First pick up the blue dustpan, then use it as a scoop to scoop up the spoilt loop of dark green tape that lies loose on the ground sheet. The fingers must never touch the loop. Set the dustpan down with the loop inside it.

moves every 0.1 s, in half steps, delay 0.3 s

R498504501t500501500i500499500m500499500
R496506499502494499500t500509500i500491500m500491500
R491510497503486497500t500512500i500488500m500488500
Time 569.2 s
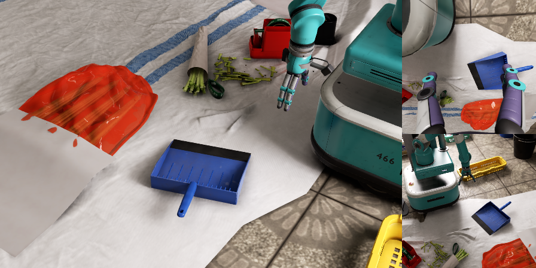C541 R561718545500600500446500416106t500437622i510562623m490562623e581601553

R486514494505476496500t500511500i500489500m500489500
R483516491506466498500t500509499i500490499m500490499
R480518489508462498500t500507499i500490499m500490499
R478520488507462496500t500506500i500489500m500489500
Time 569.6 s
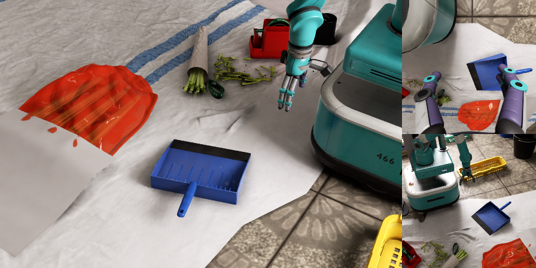C541 R560719544501600502451502413093t500446623i510553624m490553624e581602553

R478520488509462495500t500506500i500488500m500488500
R479520487510462497500t500506500i500488500m500488500
R479520487508460498500t500507500i500488500m500488500
R480520489507460496500t500508500i500488500m500488500
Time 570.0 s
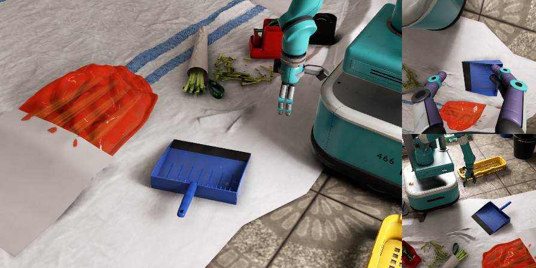C541 R556722542502600507476507403073t500454622i510541623m490541623e579607550

R478518490507462496500t500509500i500495500m500495500
R478518488508462498500t500509500i500495500m500495500
R479520487508462498500t500509500i500497500m500497500
R479520487510462497500t500503499i500496499m500496499
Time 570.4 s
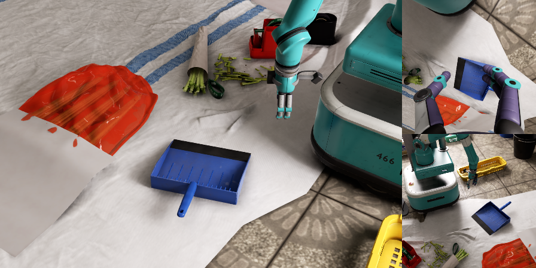C541 R552726540502599514504514401051t500462622i510528623m490528623e577612546

R479520487509462495500t500514497i500487497m500487497
R479520487507462496500t500503500i500499500m500499500
R480520489508460498500t500512498i500492499m500492499
R479520487508460498500t500499501i500505501m500505501
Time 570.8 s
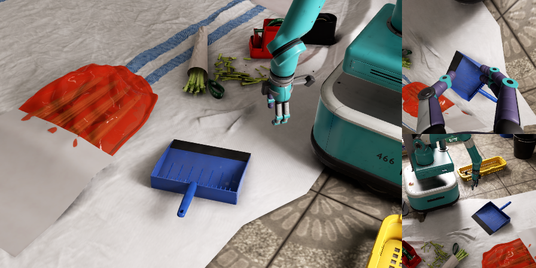C541 R548729537499598520531519407039t500470622i510524623m490524623e576617542

R479520487508462498500i500504501m500504501
R480520489507462496500
R480520489509462495500
R479520487510462497500
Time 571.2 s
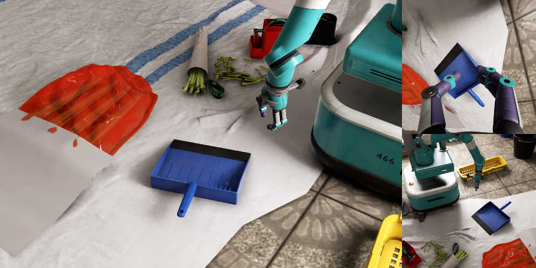C541 R544733535496597525556523421026t500479621i510519622m490519622e575623539

R479520487508462498500
R480520489508462498500
R479520487508462498500
R479520487507460496500
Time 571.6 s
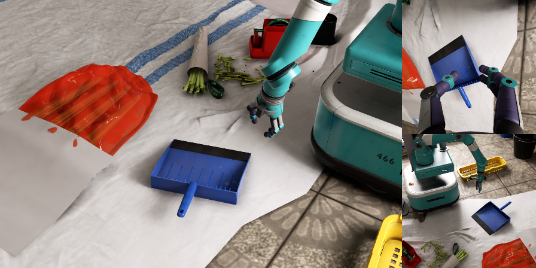C541 R540737533491595529576525441033t500476622i510523623m490523623e575628536

R482518489507464496500
R485516492506472498500
R490512495504482499500
hold
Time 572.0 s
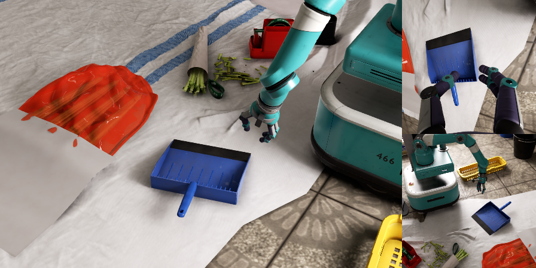C541 R536740531485594530590526466033t500476622i510523623m490523623e575633534

R498504499500498500500
hold
hold
hold
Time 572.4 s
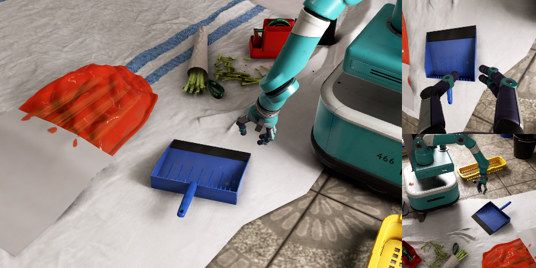C541 R535742530483593531594525476033t500476622i510523623m490523623e575636533

hold
R496506499
hold
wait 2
R498504499
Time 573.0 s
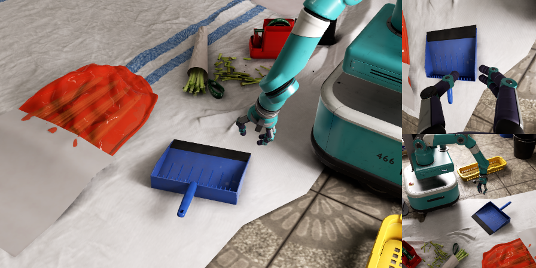C541 R535742530482593531594526476033t500476622i510523623m490523623e575636533

R498514499e506500494
R498532499e506516494
R500548500e505532494
R498554501e505538494
R498554501e505538494
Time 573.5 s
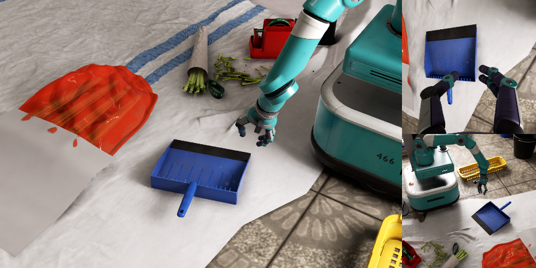C541 R535744530482593531594526476033t500476622i510523623m490523623e575637533

R498546499e505532494
R499532498e507518496
hold
hold
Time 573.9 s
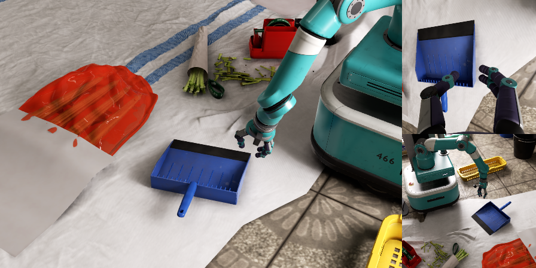C541 R535754530482593531594526476033t500476622i510523623m490523623e575647533

hold
hold
hold
R495518504t500504500i500495500m500495500
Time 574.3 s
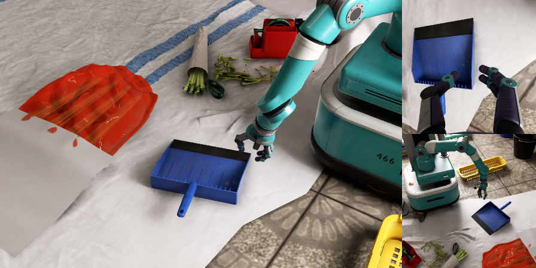C541 R535756530482593531594526476033t500476622i510523623m490523623e575651533

R494534508
R491550513t500504500i500495500m500495500
R490556516t500504500i500495500m500495500
R490562516t500502500i500499500m500499500
R490562516t500507498i500494498m500494498
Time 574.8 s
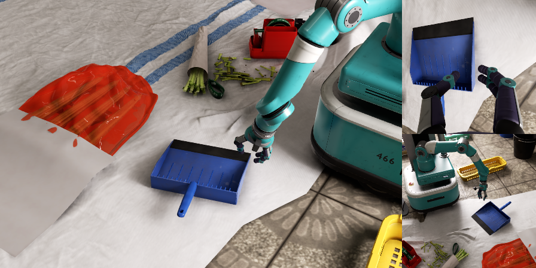C541 R534759531482593531594526476028t500478622i510521623m490521623e574654534

R493556511t500502500i500499500m500499500
R495546504t500505499i500495499m500495499
R498542499t500499501i500501501m500501501
R498540499t500504499i500496499m500496499
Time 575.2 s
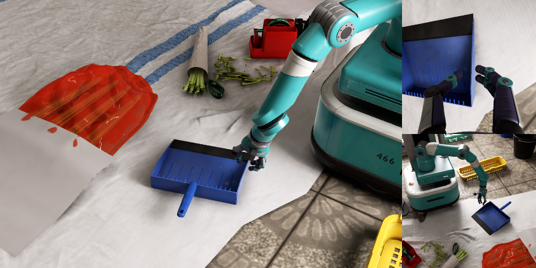C541 R533771534483593531594525476020t500482622i510517623m490517623e573665535

R498534499t500498501i500502501m500502501
R498528499
R498518499
Ri500501500m500501500
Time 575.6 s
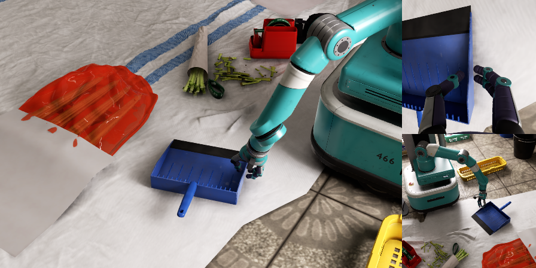C541 R532779535482593531594526476015t500485621i510514623m490514623e574674536

hold
hold
Rt500505500i500495500m500495500
R498504501
R499504502i500495500m500495500
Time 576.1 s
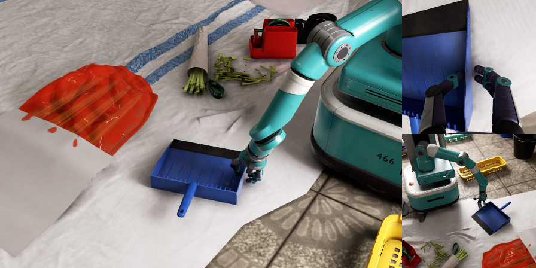C541 R532782535482593531594526476018t500483622i510515623m490515623e574677537

R499504502t500505500i500495500m500495500
R499504502t500504500i500495500m500495500
Rt500505500i500495500m500495500
R498504501t500503500i500495500m500495500
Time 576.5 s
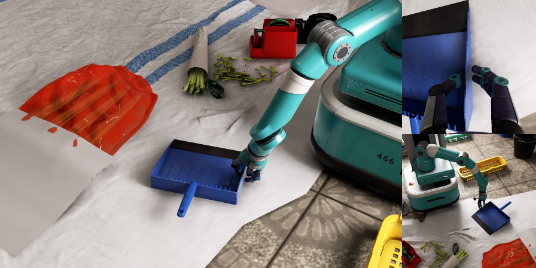C541 R532782535482593531594526476009t500488622i510511623m490511623e574677537

R499504502502498499500t500505498i500496498m500496498
R500504508503492497500t500516491i500488494m500487493
R502504514504484493500t500527482i500480488m500479487
R502504520505474490500t500529479i500478487m500477486
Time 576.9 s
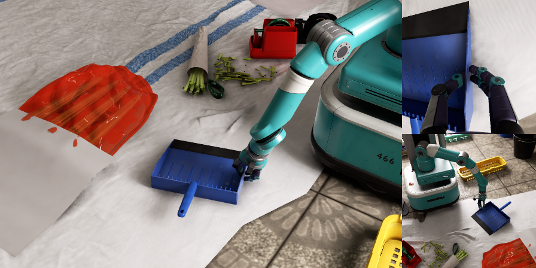C541 R533782536482593531594526476002t500491623i510507623m490507624e574677537

R503502524505468490500i500478487
R504502528507466488500
R504502528509466487500m500479488
R504504528509466489500
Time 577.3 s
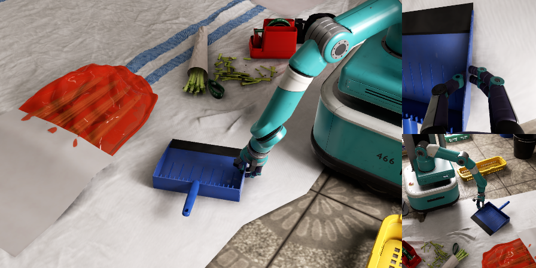C541 R534783539483593532597521490000t500493621i510505622m490505622e573676538

R507504529509466489500
R507504529510466491500
R505504532512466490500i500477486m500480489
R505502530512466492500
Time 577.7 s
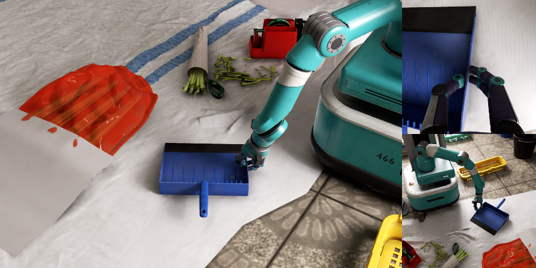C541 R535783545483593532598513515000t500493621i510505623m490504622e571673541

R507502529512466492500
R506504525510470493500i500476485m500481489
R504504520509476495500
R501504510
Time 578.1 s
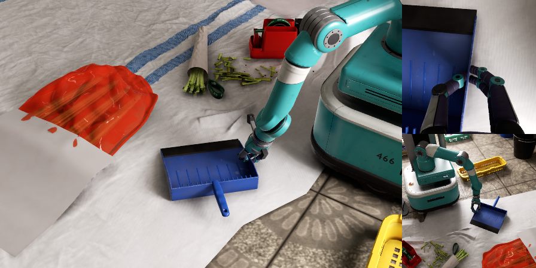C541 R537783551481592535593506536000t500494621i510506623m490504622e570672543

R499504502502496499500
hold
hold
R498502499t500521486i500481489m500485492
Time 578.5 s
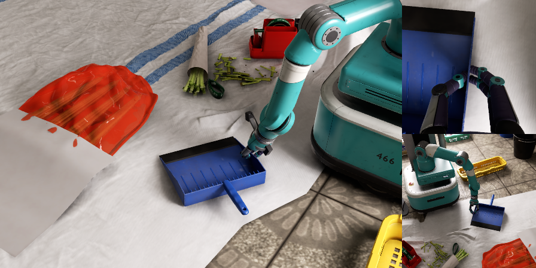C541 R538783556478591536586500551000t500494621i510506623m490504622e569671544

R498500499t500508496i500493497m500495498
R498498499t500499500i500501500m500501500
R498498499t500498500i500502500m500502500
R498498499t500497500i500503500m500503500
R498494499t500497500i500504500m500504500
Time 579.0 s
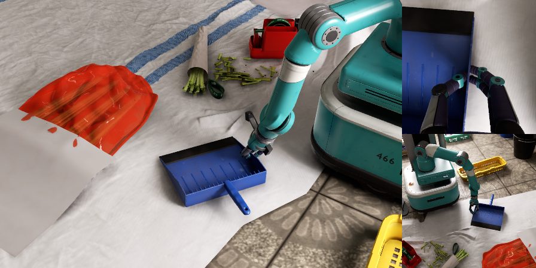C541 R538782556478591536586500551000t500493621i510506623m490504622e569671544

R498476499t500487500i500513499m500514500
R496454495t500479501i500520500m500522501
R497436482498500501500t500475501i500525500m500527501
R498426465496500501500
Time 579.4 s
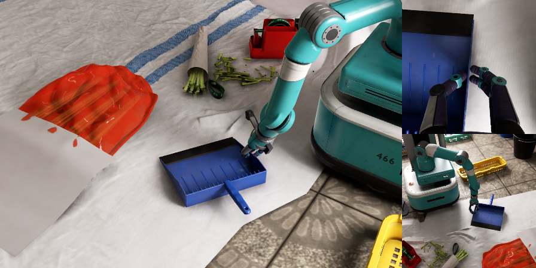C541 R538781556478591536586500551004t500490621i510509623m490507622e569669544

R497434442495500504500
R496450424491500505500
R495462416489500505500
R496464411490500507500
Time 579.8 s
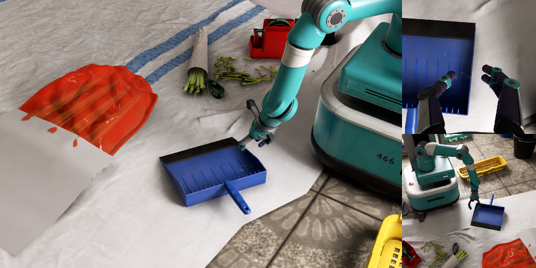C541 R538768552477591535586502552050t500467623i510532623m490531624e570656542

R496464411490500507500
R496464409490498507500
R496466411489500505500
R495466414489500505500
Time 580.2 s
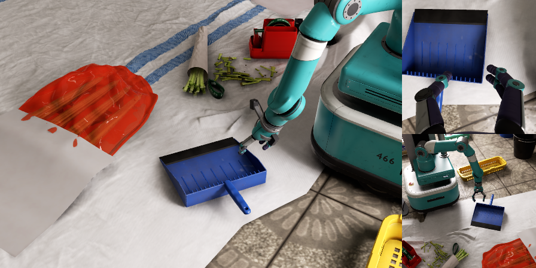C541 R537758536473592529585509551059t500463623i510536623m490536623e575648534

R496472426491500505500
R497478442493498504500
R498488467
R498498488498500501500
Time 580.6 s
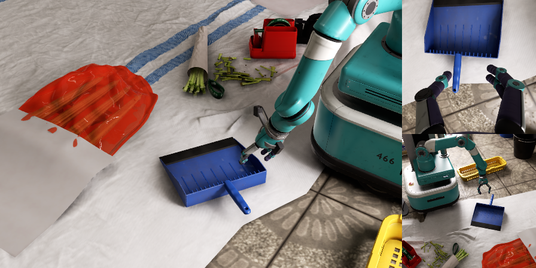C541 R536751517468592522584517551059t500463623i510536623m490536623e581644528

R498504499
hold
R496506501t500504500i500496500m500496500
R489522503500502500500t500505500i500495500m500495500
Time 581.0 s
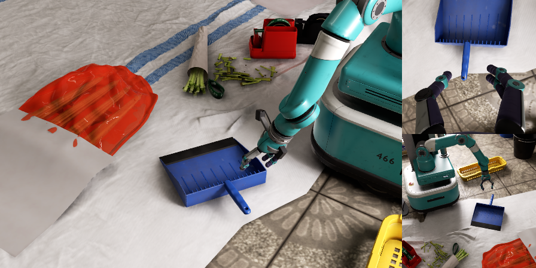C541 R536747509466592519584521551059t500463623i510536623m490536623e583643525

R479542506500506500500
R469564509500510500500t500505500i500495500m500495500
R462578512500512500500t500502500i500499500m500499500
R458584513500514500500t500509498i500493499m500493499
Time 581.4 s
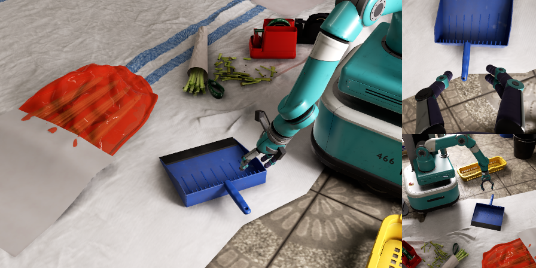C541 R535749510466592519584521550054t500465623i510534623m490534623e583645525

R460582512500512500500t500503500i500497500m500497500
R468572512t500509498i500493499m500493499
R476558511t500498500i500500501m500500501
R481544508499500502500t500498500i500501500m500501500
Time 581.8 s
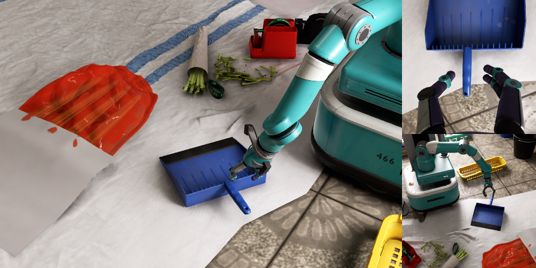C541 R528763512468592523588520543046t500470622i510530623m490530623e579662527

R485536505t500496501
R490524503i500501500m500501500
R494512500
hold
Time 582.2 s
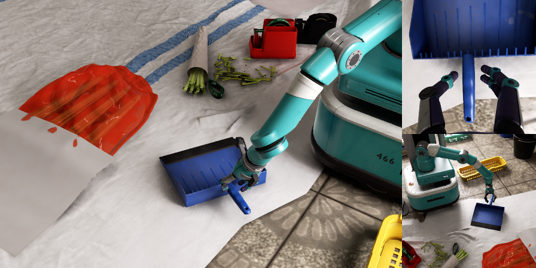C541 R523775515469592524589520540039t500473622i510527623m490527623e579679530

hold
hold
hold
Rt500508500i500492500m500492500
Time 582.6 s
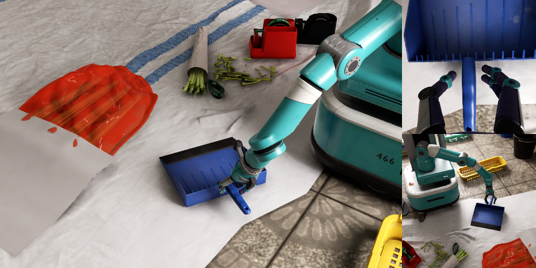C541 R522777515468592523589521540042t500471622i510528623m490528623e579683531

Rt500512500i500488500m500488500
Rt500512500i500488500m500488500
Rt500509500i500491500
Rt500508497i500494498m500494498
Rt500518491i500487494m500486494
Rt500528483i500479490m500477489
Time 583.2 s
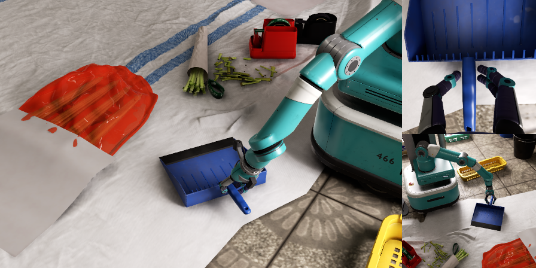C541 R522777515468592523589521540027t500479622i510521623m490521623e579683531

Rt500528483i500478490m500477489
Rt500529483i500477490m500475489
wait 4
R494504495
hold
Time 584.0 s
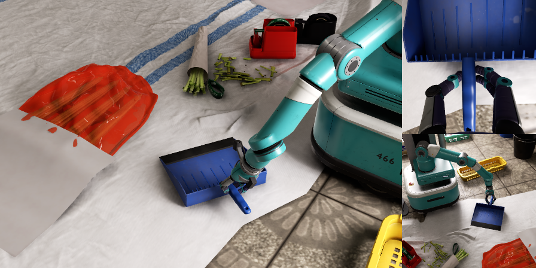C541 R523777515468592523589521540016t500485621i510515622m490516622e579683531

hold
hold
R494480508504502499500
R491454517510504497500
R489428526513504496500
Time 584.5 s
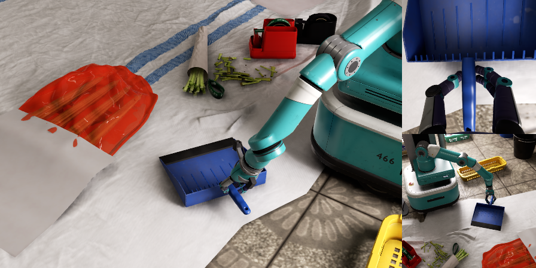C541 R522777515468592523589521540016t500485621i510515622m490516622e580683531

R489414533517504495500
R488404535517506495500
R486402538519506494500
R487404541519508494500
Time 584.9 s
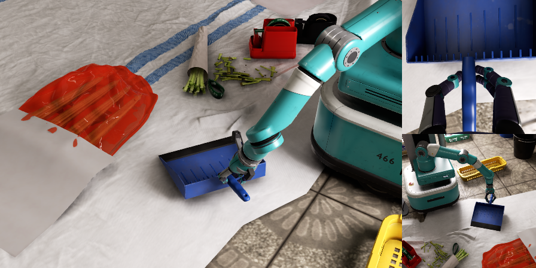C541 R521768519470591529590517540016t500485621i510515622m490516622e577674531

R487406546518510497500
R485414555513514502500
R484422563511518507500
R481432575508522512500
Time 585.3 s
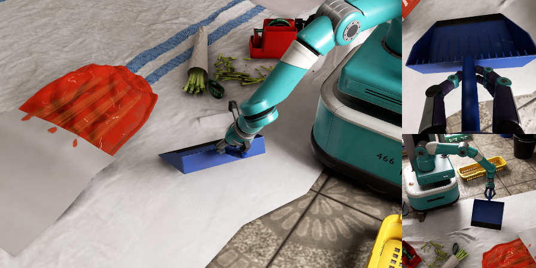C541 R519748527475588541592509537016t500485621i510515623m490516622e575659532

R481442581503526516500
R480456585500528521500
R480468585497528524500
R482476585495530525500
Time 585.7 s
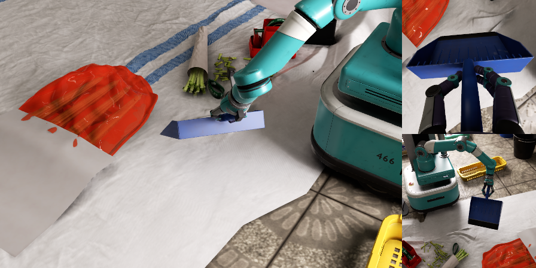C541 R516731540477584549596510526016t500485621i510515623m490515622e573645538

R483480582493530525500
R483482581493528525500
R482482579495528526500
R482482579495528526500i500477488m500477489
